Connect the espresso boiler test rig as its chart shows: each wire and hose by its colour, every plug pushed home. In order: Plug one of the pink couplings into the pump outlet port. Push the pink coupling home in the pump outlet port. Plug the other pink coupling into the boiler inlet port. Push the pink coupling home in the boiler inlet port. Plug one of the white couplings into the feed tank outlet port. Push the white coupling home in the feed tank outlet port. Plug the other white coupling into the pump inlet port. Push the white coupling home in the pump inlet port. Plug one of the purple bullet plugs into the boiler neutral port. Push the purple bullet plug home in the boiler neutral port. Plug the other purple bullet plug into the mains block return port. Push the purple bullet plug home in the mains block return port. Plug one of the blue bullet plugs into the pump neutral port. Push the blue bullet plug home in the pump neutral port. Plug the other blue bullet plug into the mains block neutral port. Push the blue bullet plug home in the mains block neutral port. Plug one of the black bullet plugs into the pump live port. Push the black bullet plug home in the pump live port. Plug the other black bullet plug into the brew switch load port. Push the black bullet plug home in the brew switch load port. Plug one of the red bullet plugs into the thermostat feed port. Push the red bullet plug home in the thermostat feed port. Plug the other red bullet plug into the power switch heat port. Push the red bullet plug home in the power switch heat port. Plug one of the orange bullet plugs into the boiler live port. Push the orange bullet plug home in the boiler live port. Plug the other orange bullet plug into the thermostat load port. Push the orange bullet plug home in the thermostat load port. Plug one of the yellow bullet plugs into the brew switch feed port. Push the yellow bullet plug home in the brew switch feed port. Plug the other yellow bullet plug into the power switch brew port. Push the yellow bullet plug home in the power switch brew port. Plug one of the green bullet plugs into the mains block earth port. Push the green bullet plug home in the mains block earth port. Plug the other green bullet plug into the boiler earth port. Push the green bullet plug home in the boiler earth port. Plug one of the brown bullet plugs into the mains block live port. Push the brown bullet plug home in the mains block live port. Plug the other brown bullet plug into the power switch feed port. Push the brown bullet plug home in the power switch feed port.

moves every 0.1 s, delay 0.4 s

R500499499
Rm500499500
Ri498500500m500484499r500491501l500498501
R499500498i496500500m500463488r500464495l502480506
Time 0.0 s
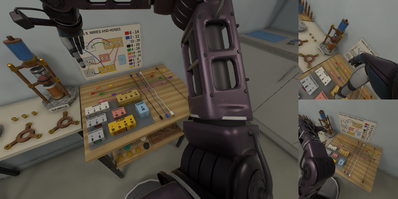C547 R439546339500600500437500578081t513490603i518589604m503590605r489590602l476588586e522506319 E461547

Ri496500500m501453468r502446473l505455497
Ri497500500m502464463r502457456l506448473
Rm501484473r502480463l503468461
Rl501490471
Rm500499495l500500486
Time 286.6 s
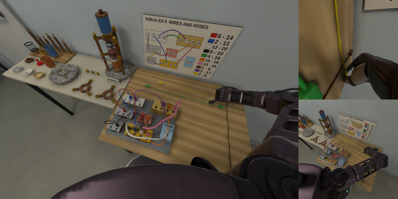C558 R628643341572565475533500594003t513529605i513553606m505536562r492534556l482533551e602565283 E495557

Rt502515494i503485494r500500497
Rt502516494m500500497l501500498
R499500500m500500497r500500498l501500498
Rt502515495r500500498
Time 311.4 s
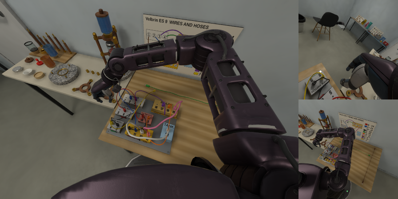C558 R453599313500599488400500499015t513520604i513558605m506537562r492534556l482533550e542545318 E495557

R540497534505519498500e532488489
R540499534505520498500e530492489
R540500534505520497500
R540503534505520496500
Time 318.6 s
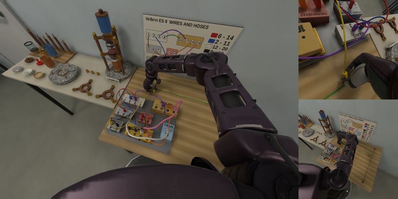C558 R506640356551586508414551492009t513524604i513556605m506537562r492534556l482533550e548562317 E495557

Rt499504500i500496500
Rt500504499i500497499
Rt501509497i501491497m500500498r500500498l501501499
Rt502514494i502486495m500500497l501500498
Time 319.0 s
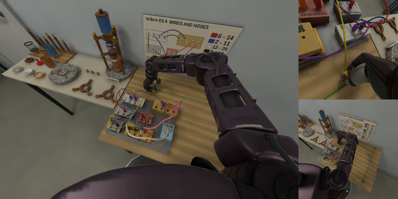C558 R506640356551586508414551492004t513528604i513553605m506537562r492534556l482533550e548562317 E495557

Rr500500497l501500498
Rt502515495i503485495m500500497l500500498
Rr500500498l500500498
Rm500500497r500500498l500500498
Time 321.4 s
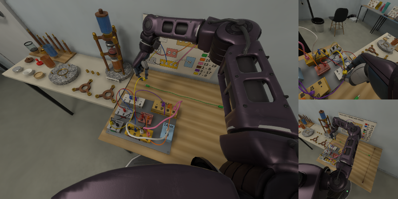C558 R492594338529590466404525485000t514531604i515550606m506538552r491535547l482535543e551541317 E495557

R485542482487500506500e489542500
R492544490488500505500e489541497
R496540495490500505500
R498535497492499504500t503514495i501485494r500501499
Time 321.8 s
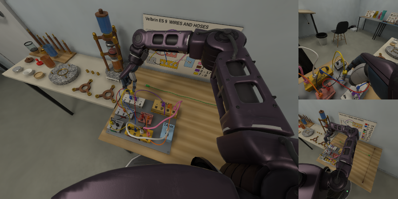C558 R479599322522583449403514481000t514531604i515550606m506538552r491535547l482535543e547548318 E495557

R498528498495499502500
R499521499498500501500
R499512499
hold
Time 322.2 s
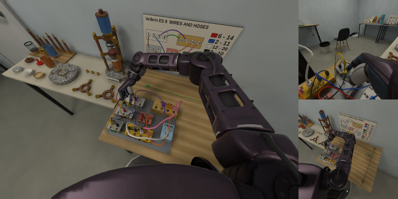C558 R474613317517576437402505480000t514531604i515550606m506538552r491535547l482535543e543564317 E495557

hold
hold
R497504498501500501500
R495509497501500503500
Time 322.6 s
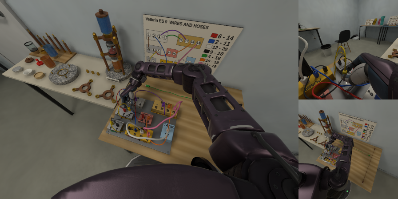C558 R474624316515572432402500479001t515531604i513550605m506538552r491536547l482535542e540572315 E495557

R496510497
R498507498t500514495
R499505499
R499504499
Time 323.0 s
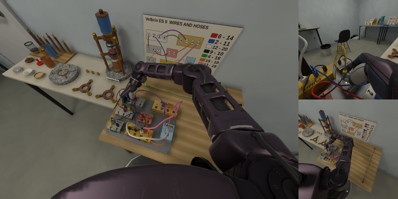C558 R474624316514572432402500479001t516531604i513550605m506538552r491536547l482535542e539572315 E495557

R499504499
R499503499
R499503499
R500503499
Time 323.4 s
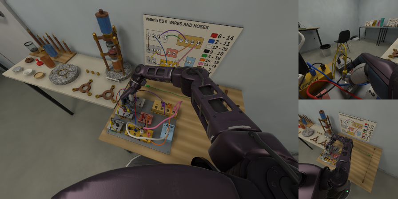C558 R473628316512573433402497479001t515531604i513550605m506538552r491536547l482535542e539574314 E495557

hold
R500502499t499514495
R500502499500500500500
hold
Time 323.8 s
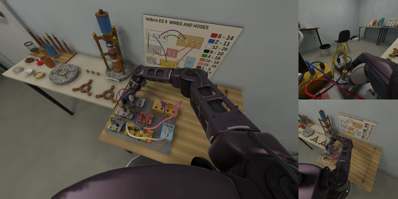C558 R473629316512573433402497479001t515531604i513550605m506538552r491536547l482535542e538575314 E495557

hold
R500499499
R500496499t497514495
R500495500
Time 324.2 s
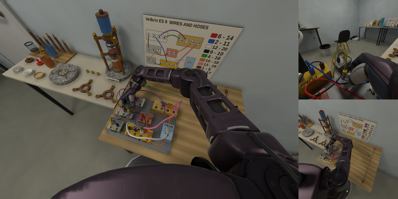C558 R473629316512573433402497479001t516531604i513550605m506538552r491536547l482535542e538576314 E495557

hold
R499499500
R499501500t503514495e497498501
R499503500
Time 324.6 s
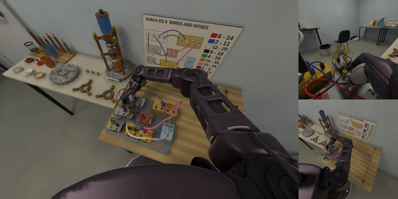C558 R473629316512573433402497479001t515531604i513550605m506538552r491536547l482535542e538575314 E495557

R500503500
R500503498
R500504498
hold
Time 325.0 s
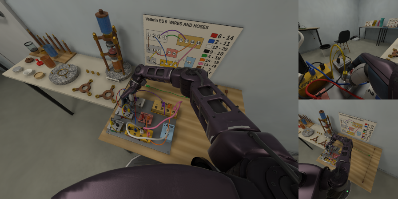C558 R473628316512573433402497479001t511531604i513550605m506538552r491536547l482535542e538575314 E495557

hold
hold
R500501499
R500499499
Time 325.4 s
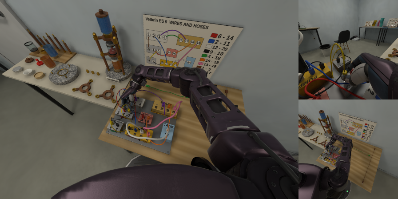C558 R473629316512573433402497479001t513530604i513550605m506538552r491536547l482535542e537575314 E495557

R500497499
R500496499
R500494499
R499494499
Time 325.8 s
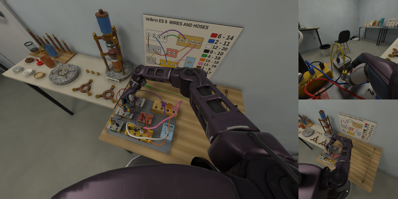C558 R473629316512573433402497479001t513530604i513550605m506538552r491536547l482535542e537575314 E495557

R499496499
hold
hold
R501499498
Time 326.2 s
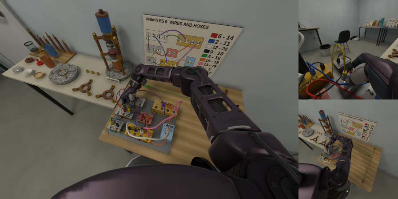C558 R473627316512573433402497479001t513530604i513550605m506538552r491536547l482535542e538574315 E495557

R502499497
R502501497
R501503498
R500505499
R499505499
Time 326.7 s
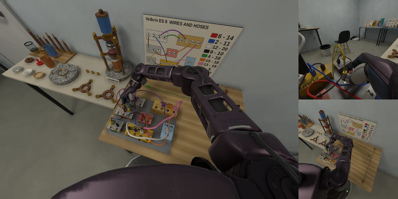C558 R473627316512573433402497479001t513530604i513550605m506538552r491536547l482535542e539574315 E495557

R499504499
R499503499
R499503499
R499503499
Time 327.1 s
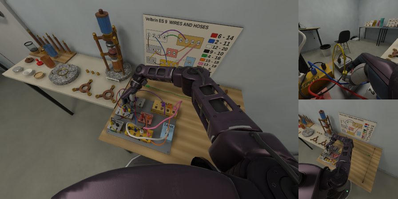C558 R474628316512573433402497479001t513530604i513550605m506538552r491536547l482535542e539574315 E495557

hold
hold
hold
R500501499t502517494i503484494
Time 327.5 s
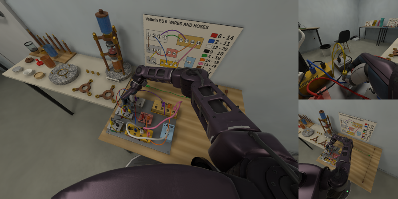C558 R474629316512573433402497479001t513530604i513550605m506538552r491536547l482535542e539575314 E495557

R500502499t502518493i503484493
R500503499
R500504499i502483493
R500505499
R500506499
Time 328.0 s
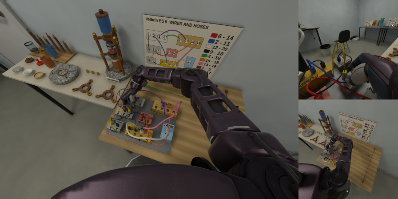C558 R474629316512573433402497479001t514530604i514550605m506538552r491536547l482535542e538575314 E495557

R500505498
R500503498
hold
hold
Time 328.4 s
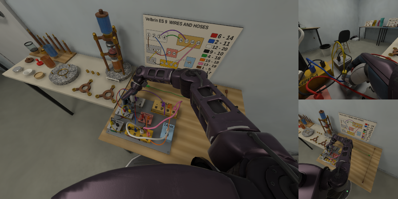C558 R474630316512573433402497479001t514531604i515550605m506538552r491536547l482535542e538576314 E495557

R500502499t501512496i501488495
R499501499t500504499i500496499
Rt500499500i500501500
R499500500t500497500i500503500
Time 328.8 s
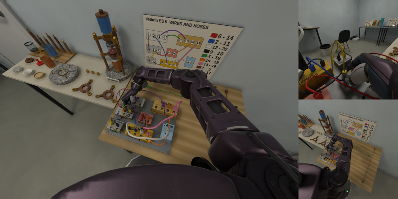C558 R474631316512573433402497479000t514531604i515550605m506538552r491536547l482535542e538577314 E495557

R499499500t500497500i500503500
R499497500
R499490497
R499484495501500499500t498505500i498497500m499498510r500498509l501498508e506485506
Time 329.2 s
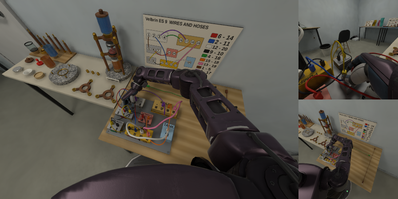C558 R474631316512573433402497479002t515530605i515551605m506538552r491536547l482535542e538577314 E495557

R499484496e506485505
R499488498501500498500t498506500i498496500
R499494499500500498500t499505500i500495500m500501503
Rt500505500i501495500
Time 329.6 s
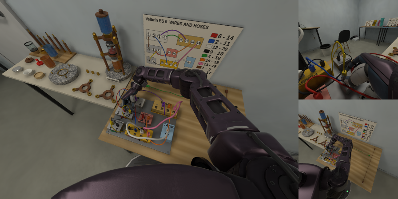C558 R474631316512573433402497479006t515527605i515554605m506538552r491536547l482535542e538576314 E495557

Rt500506500i501494500
Rt500507499i500494499
R499502499i501493499
R499504499t500505499i501493498
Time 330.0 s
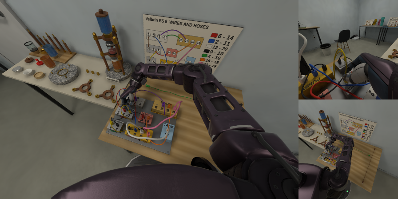C558 R474625315514573434402499479000t512533605i513549606m505536562r491534555l482533550e540571315 E495557

R500506499t501511497i501492498
R500507499t501520493i502485494m500500497r500500498l500500498
R501508499t502527489i504478490
R501509499t502526488i505476488r500500497
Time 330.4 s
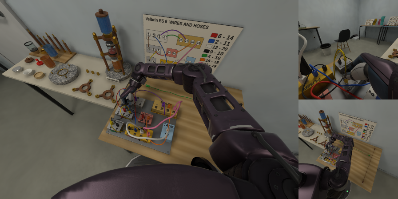C558 R474625315514573433402500479000t512535606i513546606m505537563r491534556l482533550e540571315 E495557

R501510499i505477489m500500497l501500498
R501511499r500500498
R501512500m500500497r500500498l501500498
R502513500m500500497r500500498l500500498
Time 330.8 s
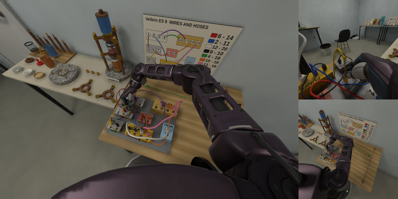C558 R474626316514573433402499479000t514537605i514545606m505537561r491534554l482533549e539572315 E495557

Rr500500498
Rm500500498r500500498l500500498
Rm500500498r500501498
Rm500500498r500501498l500501498
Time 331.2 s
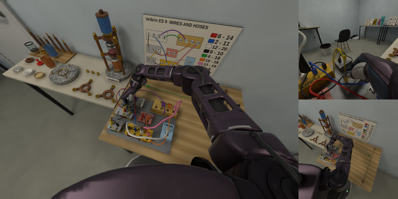C558 R474627316514573433402499479000t514537605i514545606m505537558r491534552l483533547e539573315 E495557

Rm500501498
R500508498r500501499
R498504498r500501499l500501499
R497501497t501522490i504480490m500500501r500501500l500501500
R497500497t500509496i502491496m500499504r500500502l500500502
R498500498t499494499i500504499m500500506r500499504l501498506
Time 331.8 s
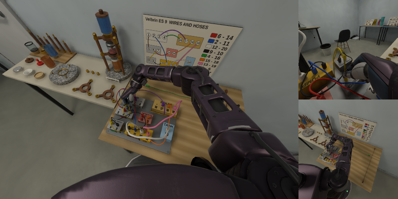C558 R474628316513573433402499479000t514537605i514545606m505538553r492535548l482534544e538574315 E495557

R499499498t499488499i499508499m500499507r500498506l500499504
R499498498t498487499i498509499m500498504r500499505
R499497499t499489499m500499503r500500504l500500501
R499494502t499496500i499503500m500500502r500500502l500500501
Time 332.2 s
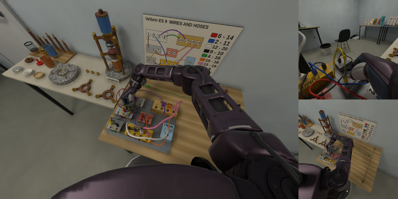C558 R474627315514573433402500479000t514537605i514546606m505537555r492535549l482534544e539573315 E495557

R498490507t500500501i500500501l500500501
R496487512503500500500t500497501i500504501l500500501
R495485515507500501500l501499501
R496483514512500502500l501499501
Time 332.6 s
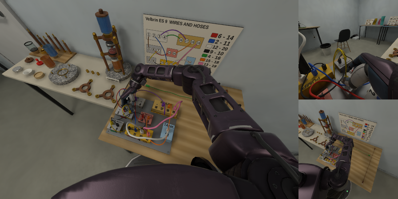C558 R474626315514573433402500479009t512524604i513554605m505536561r492534555l482533548e540572315 E495557

R497480511516500503500e512475505
R498479507518500504500e517472505
R498478505518500504500
R499478503518500504500
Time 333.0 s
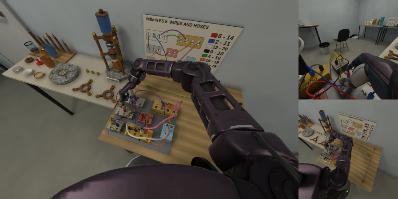C558 R473622320514577438402500479013t512521605i513558606m505537562r492534555l482533549e538570316 E495557

R499477502518500504500
R499477501518500504500
R499477501518500504500
R499482500515500503500
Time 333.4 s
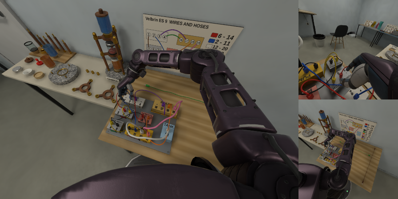C558 R472614324510590457402500479014t512520605i513558606m505537562r492534555l482533550e543560317 E495557

R499490499
hold
hold
hold
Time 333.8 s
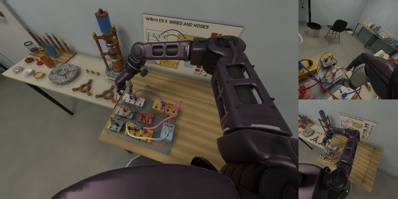C558 R471606326505598479402500479015t512520605i513558606m505537562r492534555l482533550e550550317 E495557

hold
R499500499
R499501499
hold
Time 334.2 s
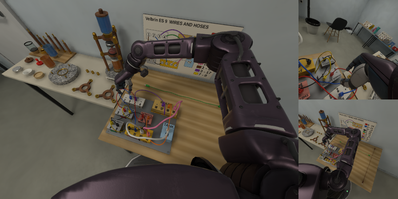C558 R471604326504599483402500479015t512520605i513558606m505537562r492534555l482533550e552547317 E495557

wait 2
R499499499
R499495499e499492500
R499487499e499483500
R499478499e500476500
R499472499e501474500
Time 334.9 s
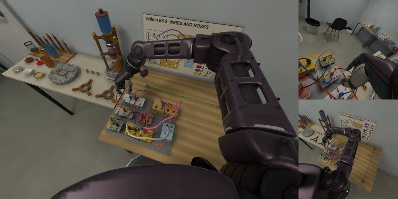C558 R471605326504599483402500479015t512520605i513558606m505537562r492534555l482533550e552548317 E495557

R499469499e501472500
R499470499e501472500
R499475499e500475500
R499483499e500480500
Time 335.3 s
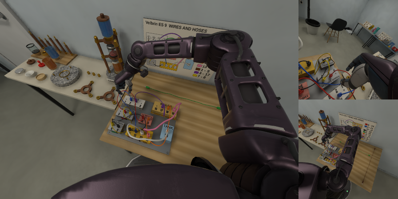C558 R471604326504599483402500479015t512520605i513558606m505537562r492534555l482533550e552548317 E495557

hold
hold
hold
hold
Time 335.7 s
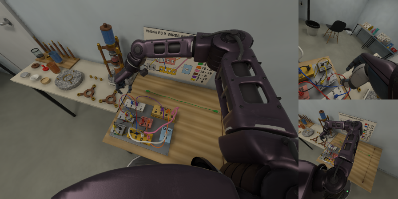C558 R471604326504599483402500479015t512520605i513558606m505537562r492534555l482533550e552548317 E495557

hold
R502499505500508500500t500499500i500501500
R505499511500516500500
R508499515500521500500
